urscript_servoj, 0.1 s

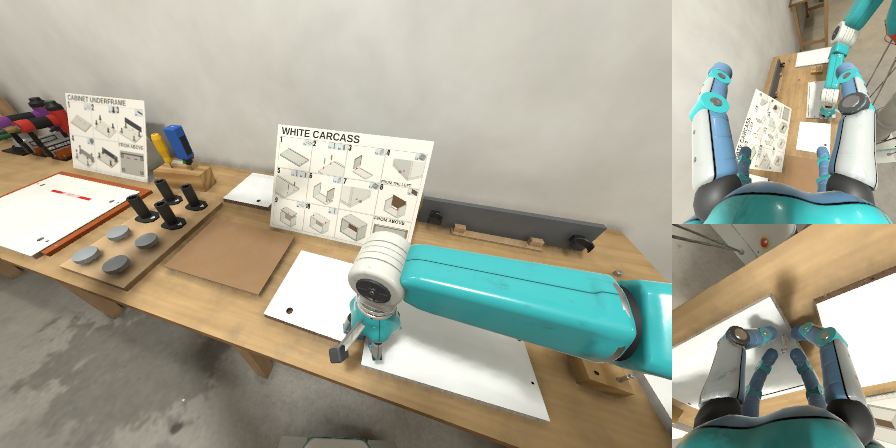R joints 32 10 -67 75 31 -80 62, 338 -57 42, 3 -4 -100, 100 8 3, 26, tips 0 -20 123, 20 0 123, 0 19 123, -19 0 123. L joints 48 53 -8 103 -67 82 -98, 448 192 603, 9 -88 -47, -89 -28 36, 126, tips 0 73 123, 73 0 123, 0 -73 123, -73 0 123. Torso joints 679. Base. Head 2 42. Camera 160 3 480, 74 3 -67, 3 -100 0
servoj([0.5570, 0.1754, -1.1716, 1.3012, 0.5364, -1.3887, 1.0773]) # right
rq_move(203) # right
set_thumb([0.000, -0.020, 0.123]) # right
set_index([0.020, 0.000, 0.123]) # right
set_middle([0.000, 0.019, 0.123]) # right
set_ring([-0.019, 0.000, 0.123]) # right
servoj([0.8367, 0.9227, -0.1417, 1.8029, -1.1608, 1.4296, -1.7074]) # left
rq_move(0) # left
set_thumb([0.000, 0.073, 0.123]) # left
set_index([0.073, 0.000, 0.123]) # left
set_middle([0.000, -0.073, 0.123]) # left
set_ring([-0.073, 0.000, 0.123]) # left
set_torso([0.679])
set_base([0.000, 0.000, 0.0000])
set_head([0.0342, 0.7332])

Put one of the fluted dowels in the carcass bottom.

servoj([0.5614, 0.1928, -1.1613, 1.3614, 0.5424, -1.4339, 1.0905]) # right
rq_move(219) # right
set_thumb([0.000, -0.015, 0.122]) # right
set_index([0.013, 0.000, 0.121]) # right
set_middle([0.000, 0.012, 0.121]) # right
set_ring([-0.013, 0.000, 0.121]) # right
set_base([0.000, 0.000, -0.0002])
